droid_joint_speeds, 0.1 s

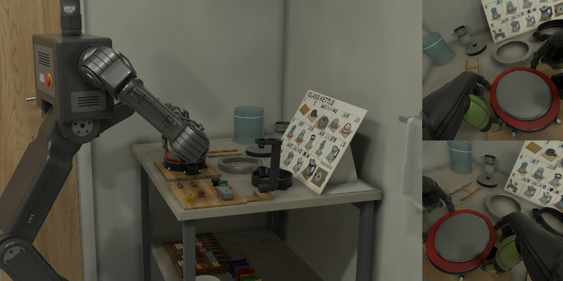R joints 39 40 -73 121 14 -67 93, 415 -45 49, 3 41 -91, 100 -8 0, 46, tips 13 5 124, 14 89 125, 6 43 71, -10 41 63, -21 39 57. L joints 6 16 -21 120 19 -78 31, 424 86 51, -3 -32 -95, -100 9 0, 46, tips 14 -6 124, 14 -89 125, 6 -44 67, -10 -41 60, -21 -40 55. Torso joints 457. Base. Camera -569 -1844 623, 49 84 -24, 86 -51 0

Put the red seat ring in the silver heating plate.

[0.00, 0.00, 0.00, 0.00, 0.00, 0.00, 0.00, 0.67, 0.000, 0.000, 0.000, 0.000, 0.000, 0.000, 0.000, 0.000, 0.000, 0.000, 0.000, -0.012, 0.000, 0.000, 0.000, 0.00, 0.00, 0.00, 0.00, 0.00, 0.00, 0.00, 0.53, 0.000, 0.010, -0.001, 0.000, 0.000, 0.000, 0.000, 0.000, 0.000, 0.000, 0.000, 0.000, 0.000, 0.000, 0.000, 0.000, 0.000, 0.000, 0.00]
